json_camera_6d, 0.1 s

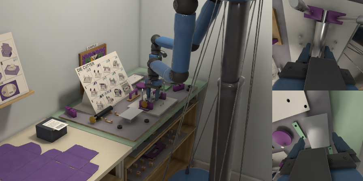R 136 -147 2634, -1 92 39, 59 -31 75, 94. L 102 45 2276, -1 92 39, 85 21 -48, 48. Base. Camera 1001, 1 -92 -39
{"right": {"position": [0.136, -0.147, 2.634], "rotation": [-0.807, -0.243, 0.538, 0.590, -0.310, 0.745], "gripper": 0.094}, "left": {"position": [0.102, 0.045, 2.276], "rotation": [0.521, -0.327, 0.788, 0.853, 0.212, -0.476], "gripper": 0.048}, "base": [0.000, 0.000, 0.000]}

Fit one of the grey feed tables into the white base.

{"right": {"position": [0.136, -0.143, 2.636], "rotation": [-0.807, -0.243, 0.538, 0.590, -0.311, 0.745], "gripper": 0.094}, "left": {"position": [0.103, 0.045, 2.276], "rotation": [0.521, -0.326, 0.788, 0.853, 0.212, -0.476], "gripper": 0.048}, "base": [0.000, 0.000, 0.000]}
